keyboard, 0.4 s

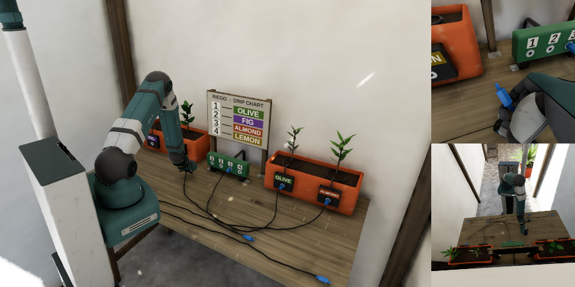R -173 816 1262, -45 76 47, 88 30 36, 0, tips 17 41 104, 19 50 107, 6 44 65. Base. Camera 847, -1 46 89, 100 1 0

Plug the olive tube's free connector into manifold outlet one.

> a10 f9 w1 i2 q5 l4 thumb 0 1 -1 index 0 -2 -1 middle 0 1 -2
